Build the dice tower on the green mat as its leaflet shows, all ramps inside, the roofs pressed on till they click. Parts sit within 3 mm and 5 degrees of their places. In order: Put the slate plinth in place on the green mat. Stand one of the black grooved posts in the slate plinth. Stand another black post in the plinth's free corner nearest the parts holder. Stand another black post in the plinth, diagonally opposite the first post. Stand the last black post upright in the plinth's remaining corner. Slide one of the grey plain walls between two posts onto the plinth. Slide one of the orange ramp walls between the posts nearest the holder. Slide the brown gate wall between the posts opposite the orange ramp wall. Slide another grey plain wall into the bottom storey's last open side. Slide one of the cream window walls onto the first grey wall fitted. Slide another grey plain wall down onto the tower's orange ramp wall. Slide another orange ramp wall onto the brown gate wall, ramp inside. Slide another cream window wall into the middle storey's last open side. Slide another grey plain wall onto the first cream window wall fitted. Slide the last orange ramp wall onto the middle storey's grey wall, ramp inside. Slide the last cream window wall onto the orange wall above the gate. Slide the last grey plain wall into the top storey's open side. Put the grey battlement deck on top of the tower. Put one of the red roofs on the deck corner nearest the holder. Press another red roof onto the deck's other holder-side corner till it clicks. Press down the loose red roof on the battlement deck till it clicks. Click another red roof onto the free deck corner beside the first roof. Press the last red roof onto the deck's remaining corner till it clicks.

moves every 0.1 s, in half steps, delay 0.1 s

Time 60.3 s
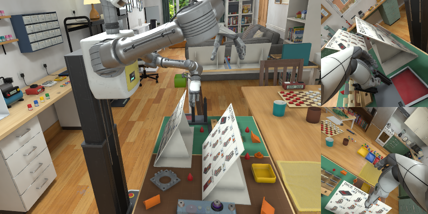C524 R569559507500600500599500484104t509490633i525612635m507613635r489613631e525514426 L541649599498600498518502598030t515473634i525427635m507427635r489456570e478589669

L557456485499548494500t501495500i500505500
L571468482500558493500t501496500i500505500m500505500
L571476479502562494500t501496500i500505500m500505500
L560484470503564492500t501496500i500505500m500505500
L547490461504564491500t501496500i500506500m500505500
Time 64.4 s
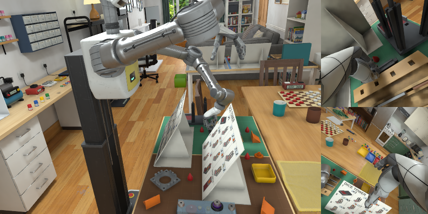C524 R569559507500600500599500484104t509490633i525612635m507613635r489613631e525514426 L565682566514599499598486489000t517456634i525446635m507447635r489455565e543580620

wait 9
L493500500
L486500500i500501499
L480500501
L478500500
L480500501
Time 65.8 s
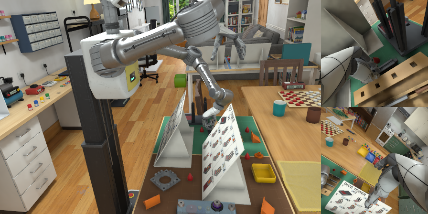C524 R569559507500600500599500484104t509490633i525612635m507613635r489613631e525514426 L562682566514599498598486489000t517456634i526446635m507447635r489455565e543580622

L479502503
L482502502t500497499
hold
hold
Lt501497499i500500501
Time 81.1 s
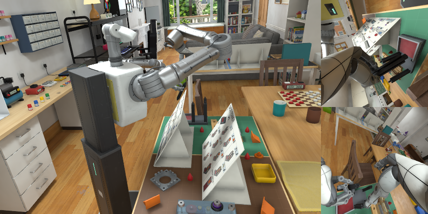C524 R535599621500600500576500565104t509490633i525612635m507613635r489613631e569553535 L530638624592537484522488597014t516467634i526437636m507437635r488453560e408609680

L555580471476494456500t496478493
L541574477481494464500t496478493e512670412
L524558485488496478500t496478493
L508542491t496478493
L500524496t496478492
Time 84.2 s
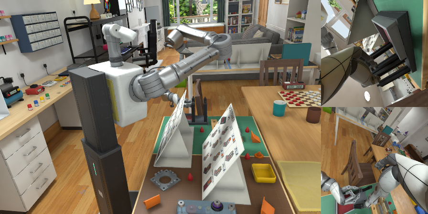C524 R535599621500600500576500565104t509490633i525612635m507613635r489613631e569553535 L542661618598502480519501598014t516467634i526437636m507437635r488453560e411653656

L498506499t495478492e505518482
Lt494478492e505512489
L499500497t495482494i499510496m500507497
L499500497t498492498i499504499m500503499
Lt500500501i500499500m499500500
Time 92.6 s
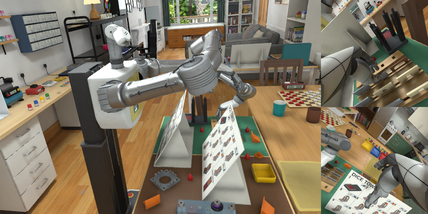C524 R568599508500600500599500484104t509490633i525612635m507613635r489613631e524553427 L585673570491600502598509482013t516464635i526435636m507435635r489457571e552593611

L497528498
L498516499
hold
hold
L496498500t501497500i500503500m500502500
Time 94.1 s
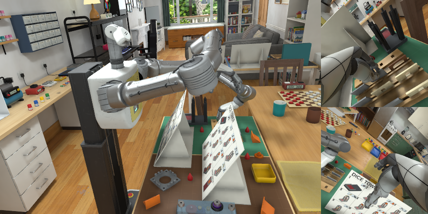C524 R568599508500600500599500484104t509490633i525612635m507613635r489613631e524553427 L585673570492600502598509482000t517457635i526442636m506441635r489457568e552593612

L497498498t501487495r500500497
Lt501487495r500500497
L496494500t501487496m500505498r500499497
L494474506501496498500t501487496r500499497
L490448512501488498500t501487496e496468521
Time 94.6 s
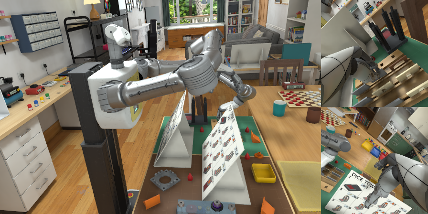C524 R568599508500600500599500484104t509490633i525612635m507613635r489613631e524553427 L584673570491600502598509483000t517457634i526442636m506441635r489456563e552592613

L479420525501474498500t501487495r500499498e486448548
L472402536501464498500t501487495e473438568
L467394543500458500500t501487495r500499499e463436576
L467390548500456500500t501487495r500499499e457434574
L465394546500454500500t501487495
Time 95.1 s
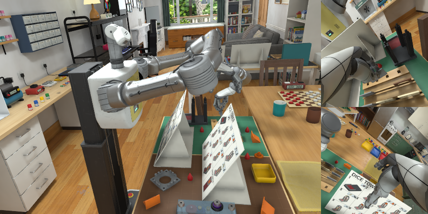C524 R568599509500600500599500484104t509490633i525612635m507613635r489613631e524553427 L578650578494600501599506511000t517457634i526442636m506441635r489454561e543575632

L463402550502450501500t501487496
L460430555502446501500t500487496
L456456560500442500500t500487496
L455480562500440500500t500487495e416474574
L455492562500440500500t500487495e409478570
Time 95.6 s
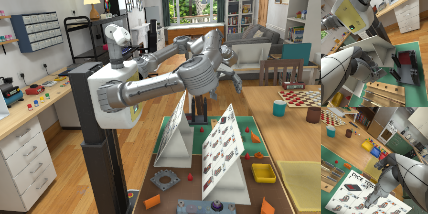C524 R568599509500600500599500484104t509490633i525612635m507613635r489613631e524553427 L568631593495600499582504557000t517457635i526442636m506441635r489454560e522563654

L456498560500440500500t500487495e407482563
L456498560498440499500t500487495
L456496560498442499500t500487496
L455498559498444499500t500487496
L459506552499448502500t500487496
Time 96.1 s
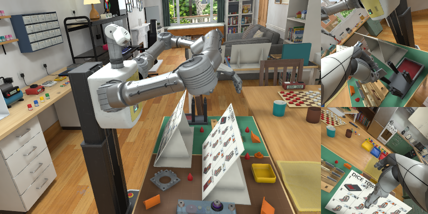C524 R568599509500600500599500484104t509490633i525612635m507613635r489613631e524553427 L557631610497600497539504592000t517457634i526442636m506441635r489454560e494558670

L467514543499458502500t500487495
L482524524500476500500t500487495
L493530507t500487495
L498520499t500487495
Lt500487495
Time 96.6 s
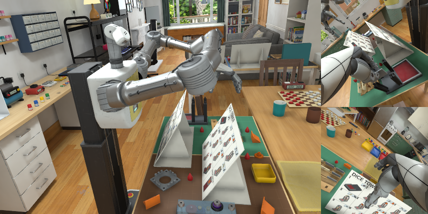C524 R568599508500600500599500484104t509490633i525612635m507613635r489613631e524553427 L552636618498600496515504599000t517457634i526442636m506441635r489454560e484557672

L497498498t500487496
Lt500487496
Lt500487496
L497500498498500499500t500487495
Lt500487495
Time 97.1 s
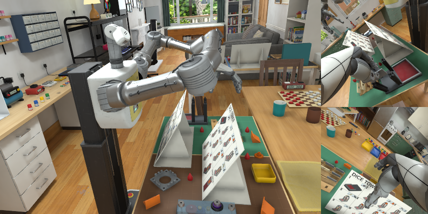C524 R568599509500600500599500484104t509490633i525612635m507613635r489613631e524553427 L552637618498600496515504599000t517457635i526442636m506441635r489454560e484557672

L497502498498500499500t499487495
L497502498497500498500t499487495
L497508498t499487496
L497512498498500499500t499487496
L497516498t499487496
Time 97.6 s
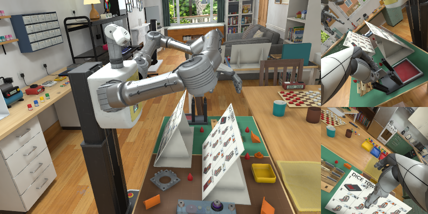C524 R568599509500600500599500484104t509490633i525612635m507613635r489613631e524553427 L552639617499600493515507599000t517457634i526442636m506441635r489454560e484558673

L497518498t499487495
L498516499t499487495
L498514499t499487495
Lt499487495
Lt499487495
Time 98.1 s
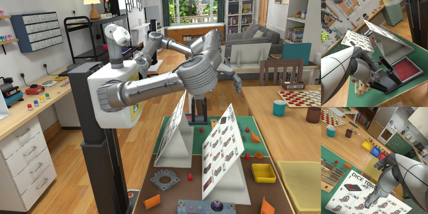C524 R568599509500600500599500484104t509490633i525612635m507613635r489613631e524553427 L552644617499600493515507599000t517457634i526442636m506441635r489454560e486559672

Lt499487496
Lt499487496
L497502498t499487496
L497518498t499487495
L498538499t499487495
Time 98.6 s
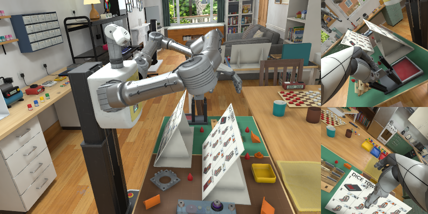C524 R568599508500600500599500484104t509490633i525612635m507613635r489613631e524553427 L552644617499600493515507599000t517457635i526442636m506441635r489454560e486559672

L498552499t499487495
L498556499t499487495
L497558498t498487496
L497558498t498487496
L498558499t498487496e532516492
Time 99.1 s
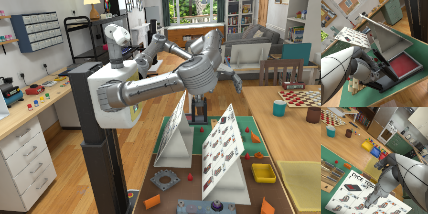C524 R568599509500600500599500484104t509490633i525612635m507613635r489613631e524553427 L552660617499600493515507599000t517457634i526442636m506441635r489454560e493565672

L498556499t498487495e532520492
L497546498t498487495e525522495
L496536500501500498500t498487495e519518496
L497524498t498487495
L497514498t498487495
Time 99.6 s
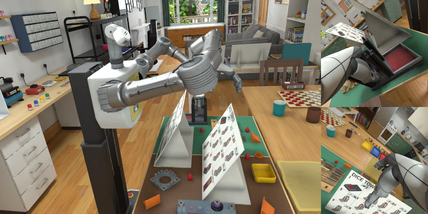C524 R568599509500600500599500484104t509490633i525612635m507613635r489613631e524553427 L552673617499600493515507599000t517457634i526442636m506441635r489454560e498569670

L498506499t498487496
Lt498490497i499505498m500504498
Lt499497499i500502499m500501499
Lt500500499i500499500m500499500
Lt500501500
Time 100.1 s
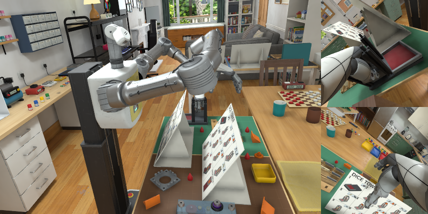C524 R568599509500600500599500484104t509490633i525612635m507613635r489613631e524553427 L552675617499600493515507599001t517458635i526441635m507441635r489454560e499569670

Li500499500m500499500
Lt500501500i500499500m500499500
Lt500502500i500497500m500497500
Lt499504500i500495500m500495500r500501503
Lm500497500r500502506
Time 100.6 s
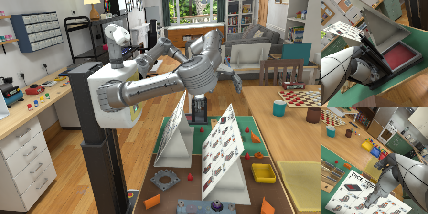C524 R568599509500600500599500484104t509490633i525612635m507613635r489613631e524553427 L552675617499600493515507599006t517460635i526438636m507438635r489454560e499569670

Lr500503507
L497492498r500501506
L497470498r500500505
L498444499t500501500
L498418499r500500502
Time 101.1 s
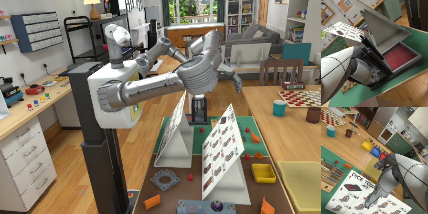C524 R568599509500600500599500484104t509490633i525612635m507613635r489613631e524553427 L552670617500600493515507599012t516463635i526435636m507436635r489456570e496567671

L498402496t500501500m500499500
L495396485500504500500t500502500i500499500m500498500
L494398470499512502500
L491412440501524503500
L489426410502536501500
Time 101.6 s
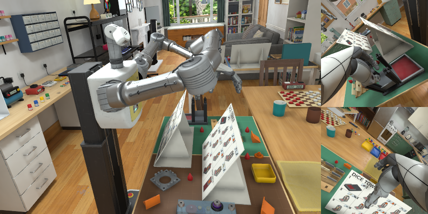C524 R568599509500600500599500484104t509490633i525612635m507613635r489613631e524553427 L551645613500600493521506598016t516466635i526434636m507434635r489456571e489559672

L486438393502544501500e567496474
L485444388500546500500e579496466
L484450392500544500500e584496459
L484456404502540501500
L488466430500528500500
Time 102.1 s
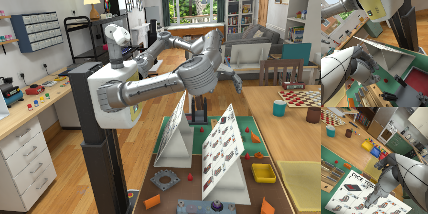C524 R568599508500600500599500484104t509490633i525612635m507613635r489613631e524553427 L547630585498600496558504582016t516466635i526434636m507434635r489456571e508558663

L491478456499518502500
L494488477
hold
hold
hold
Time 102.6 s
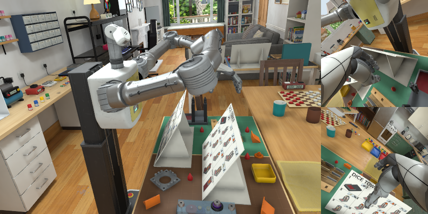C524 R568599509500600500599500484104t509490633i525612635m507613635r489613631e524553427 L546626577497600497566505575016t516466635i526434636m507434635r489456571e513558659

B500500499
B500500494
B500500485
B500500475
B500500465
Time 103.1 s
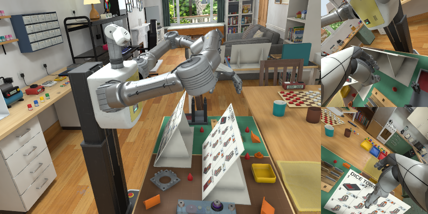C524 R567599504500600500598500481104t509490633i525612635m507613635r489613631e520553423 L548626574496600496569505573016t516466635i526434636m507434635r489456571e519558656

B500500455
B501500446
B501500439
B500500433
B500500427
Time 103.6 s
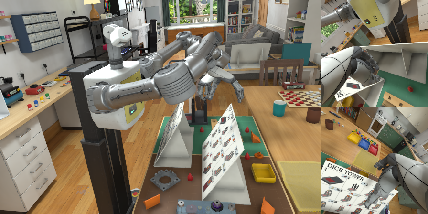C524 R560599478500600500593500462104t509490633i525612635m507613635r489613631e496553407 L554626550496600497581505558016t516466635i526434636m507434635r489456571e543558634

B501500423
B501500421
B500500421
B500500421
B500500423
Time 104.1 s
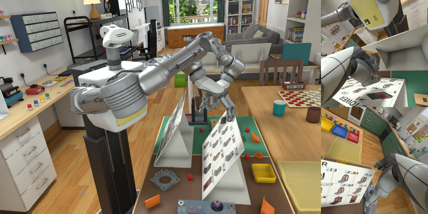C524 R540599442500600500578500437104t509490633i525612635m507613635r489613631e457553392 L555626512495600499595505532016t516466635i526434636m507434635r489456571e569558596

B500500427
B500500432
B501500438
B501501446
B500500454
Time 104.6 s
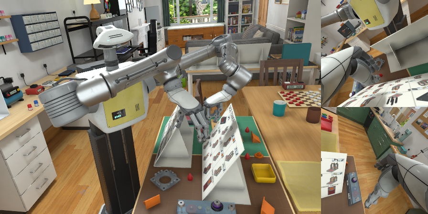C524 R514599416500600500559500419104t509490633i525612635m507613635r489613631e423553390 L547626481495600500600505506016t516466635i526434636m507434635r489456571e582558560

B500500463
L496498502 B500500474
B500500485
hold
hold
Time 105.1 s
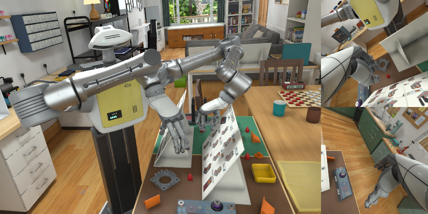C524 R502599408500600500550500414104t509490633i525612635m507613635r489613631e411553391 L541626469495600501600505496016t516466635i526434636m507434635r489456571e584558546

R472502491 L479512489500510500500 B500500500
R442504479500498500500 L454526472500522500500
R410506466 L427540455501532498500
R390510457500498500500 L412550445501540498500e498532370
R383510455500498500500 L406554444500544500500e486540355
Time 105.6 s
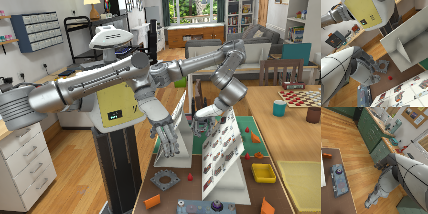C524 R488600403500600500551500414104t509490633i525612635m507613635r489613631e392555388 L530633462495600502597505478016t516466635i526434636m507434635r489456571e584563525

R382510457502496501500 L406556444499544502500e473542354
R383510460 L407558445499544502500
R382510457500498500500 L407556445499544502500
R382510457500498500500 L406556444499544502500e435556365
R382510457 L406558444499544502500e420552370
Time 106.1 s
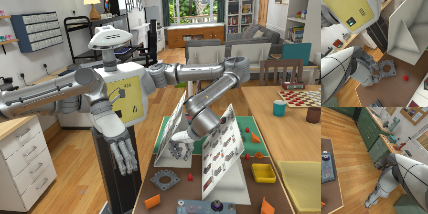C524 R457603391501600500554499416104t509490633i525612635m507613635r489613631e354559394 L505649446495600505579507440016t516466635i526434636m507434635r489456571e573577487

R384510458502498501500 L408558443500544500500e407552375
R385510457502496501500 L410558444499544502500
R385510457 L418558449499540502500
R387510458499498502500 L431560460499534502500e407552430
R394508462 L462552478499520502500e440536461
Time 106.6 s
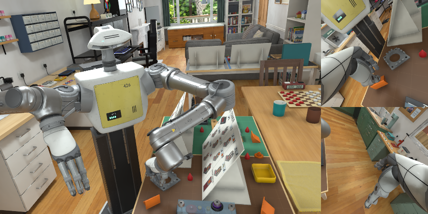C524 R425607378500600500556500417104t509490633i525612635m506613635r489613631e322558417 L481665431496600509549509414016t516466635i526434636m507434635r489456571e546591460

R405506467500498500500 L490540493497506501500
R430504476 L503522502
R458502484
R478502493
hold
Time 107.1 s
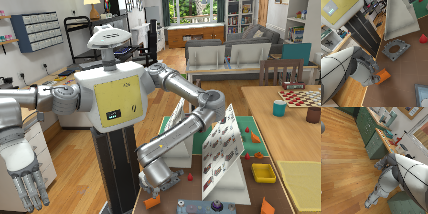C524 R405609371500600500557500418104t509490633i525612635m506613635r489613631e313553431 L478673429496600508544509411016t516466635i526434636m507434635r489456571e543595458

hold
hold
R502496504
hold
R502496504 L503498502
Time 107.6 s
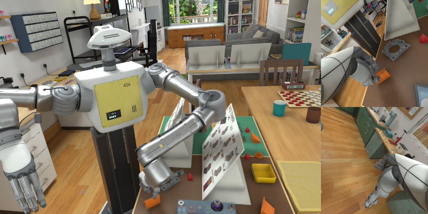C524 R404609371500600500557500418104t509490633i525612635m506613635r489613631e313553431 L478673428496600508544509411016t516466635i526434636m507434635r489456571e543595458

R503496507 L505498503
hold
R502496504
hold
L501500503
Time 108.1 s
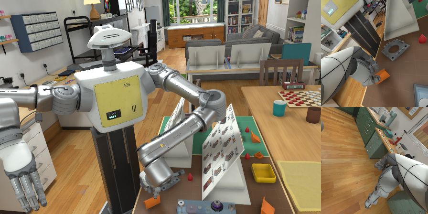C524 R405609371500600500557500418104t509490633i525612635m506613635r489613631e313553431 L478673429496600508544509411016t516466635i526434636m507434635r489456571e544595459

L501502503
L501506506500502500500
L501512506
L501520506
L501522506
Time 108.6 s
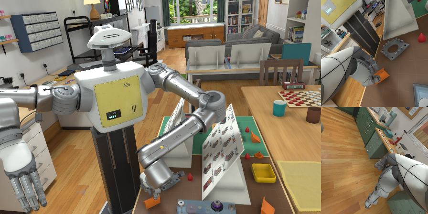C524 R405609371500600500557500418104t509490633i525612635m506613635r489613631e313553431 L479676429496600508544509410016t516466635i526434636m507434635r489456571e543597459

L501522503
L501516503
L501508503
hold
hold
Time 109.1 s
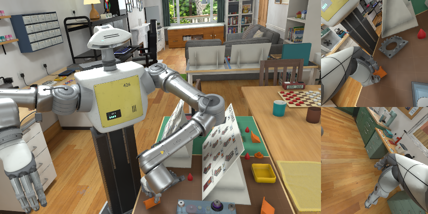C524 R405609371500600500557500418104t509490633i525612635m506613635r489613631e313553431 L479680429496600508544509410016t516466635i526434636m507434635r489456571e543600459

Lt501496500i500503500m500502500
Lt501494500i500506500m500505500
Lt501494500i499506500
Lt501495500i499506500m500505500
Lt501495500i500506500m500505500
Li500502500m500505500
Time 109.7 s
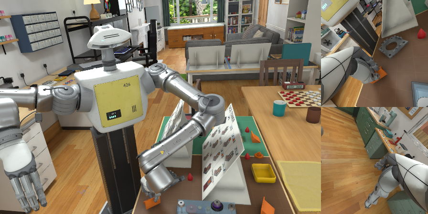C524 R405609371500600500557500418104t509490633i525612635m506613635r489613631e313553431 L479679429496600508544509410002t517459635i526441636m507440635r489456571e543600459

Lt500497499i500503499m500501500
Lt501491497i499506498m500503498r500500499
L501500503t502485495i498509497m500505497r500500497
Lt502482493i497510496m499507496
L500496504t502483493i497509496r500500497
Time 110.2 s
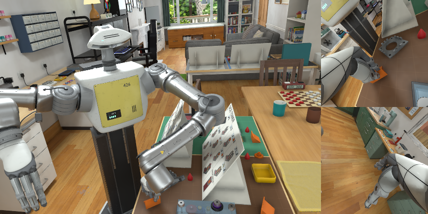C524 R405609371500600500557500418104t509490633i525612635m506613635r489613631e313553431 L479679429496600508544509410000t517458635i526443636m507441635r489456569e543600459

L501486503t502483493r500500497
L501478503t502483494r500500497e499484494
L501484503t502484494r500500497
Lt501484494r500499497
Lt501484494r500499497
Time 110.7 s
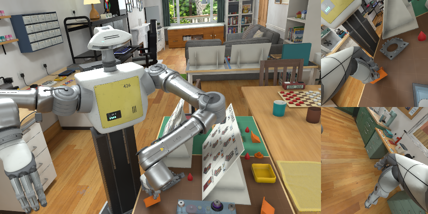C524 R405608371500600500557500418104t509490633i525612635m506613635r489613631e313554431 L479677429496600508544509410000t517457634i526442636m506442635r489456564e543597459

Lt501484494r500499497
Lt501484494r500499498
Lt501484494e489476491
L499498502t501484494r500498499e480452483
Lt501484494e475446479
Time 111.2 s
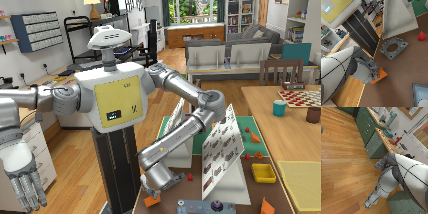C524 R405608371500600500557500418104t509490633i525612635m506613635r489613631e313553431 L479677429496600508544509410000t517457634i526442636m506442635r489454561e542592457

Lt501484494
Lt501484494e492488495
Lt501484494
Lt501484494
Lt501484494
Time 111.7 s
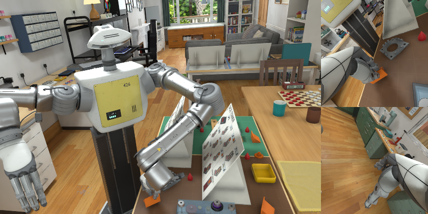C524 R405609371500600500557500418104t509490633i525612635m506613635r489613631e313553431 L479677429496600508544509410000t517457634i526442636m506442635r489453560e540587455

L501496503t501484494
L508480505t501484494
L517456511t501484494
L536428521t500484494e535448523
L556410531502498501500t500484494e550432537
L566398534t500484494m500506497
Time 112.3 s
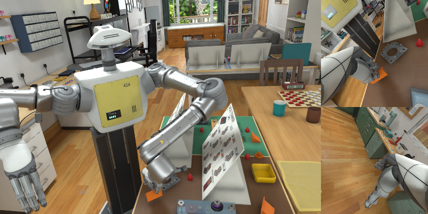C524 R405609371500600500557500418104t509490633i525612635m506613635r489613631e313554431 L484665432496600507544508410000t517457634i525442636m506442635r489453560e548576461

L570396536502498501500t500484494
L570398536t500484494e550436559
L570396536504498500500t500484494e541436558
L565400535t500484494e537442560
L564406534t500484494e531448558
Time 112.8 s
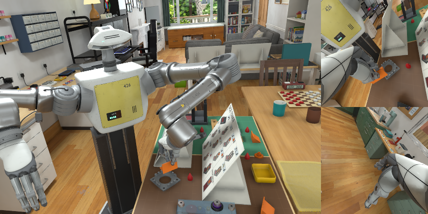C524 R405608371500600500557500418104t509490633i525612635m506613635r489613631e313554431 L503638441495600508545509411000t517457634i525442636m507442635r489453560e562558478

L551426528t500484494e521464545
L533450519504498500500t500484494e512476529
L518474509t500484494e504488512
L507490504t500484494
Lt500484494
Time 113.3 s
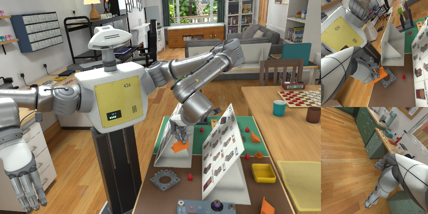C524 R405608371500600500557500418104t509490633i525612635m506613635r489613631e313554431 L512624446495599509546511412000t517457634i525442636m507442635r489453560e566551486

Lt500484494
Lt500484494
Lt500484494 B500500503
Lt500484494 B500500512
Lt500484494 B500500522
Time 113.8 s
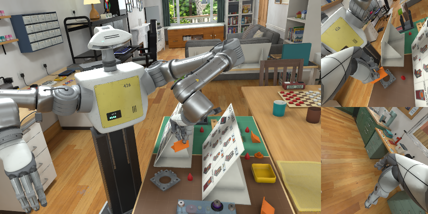C524 R406609371500600500558500418104t509490633i525612635m506613635r489613631e315554430 L513623446495599510547511412000t517457634i525442636m507442635r489453560e566551488

Lt500484494 B500500532
Lt499484494 B500500542
Lt499484494 B501500552
Lt499484494 B501500560
Lt499484494 B500500566
